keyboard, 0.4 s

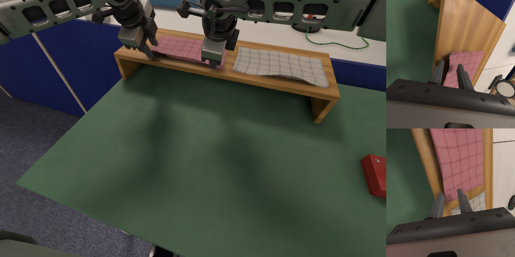R 61 261 469, 6 85 52, 28 -52 81, 31. L -126 262 532, 15 85 50, 28 -52 81, 31. Base. Head 11 51. Camera 390, 0 77 63, 100 0 0

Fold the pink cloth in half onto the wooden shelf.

R> d27 r29 s53 k2 z13 L> a17 r29 s50 k2 z13
